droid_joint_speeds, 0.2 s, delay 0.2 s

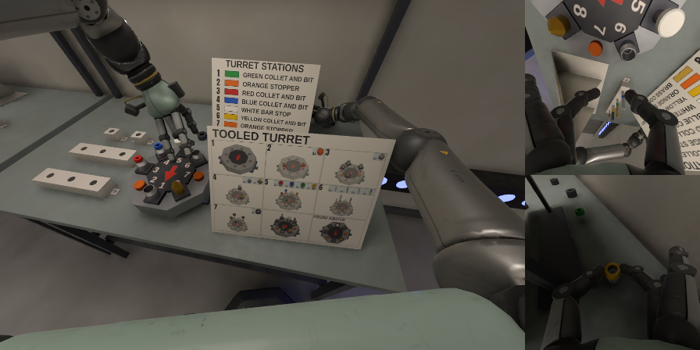R joints 80 28 -90 25 -29 46 149, 857 -257 33, 56 69 -45, 78 -63 1, 19, tips 0 -19 144, 23 85 142, 0 17 146, -23 82 143. L joints 129 38 -114 95 -71 41 -30, 551 157 199, -2 -32 -95, 100 -2 -2, 36, tips 0 27 145, 23 -102 129, 0 -26 146, -23 -103 129. Torso joints 604. Base. Head -5 50. Camera 133 -7 506, 64 -5 -77, -9 -100 0

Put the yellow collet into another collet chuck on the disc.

[0.00, 0.00, 0.00, 0.00, 0.00, 0.00, 0.00, 0.97, 0.000, 0.000, 0.000, 0.000, 0.009, -0.011, 0.000, 0.007, 0.003, 0.000, 0.000, 0.000, 0.00, 0.00, 0.00, 0.00, 0.00, 0.00, 0.00, 0.72, 0.000, 0.000, 0.000, 0.000, 0.000, 0.000, 0.000, 0.000, 0.000, 0.000, 0.000, 0.000, 0.000, 0.000, 0.000, 0.00, 0.00, 0.00]
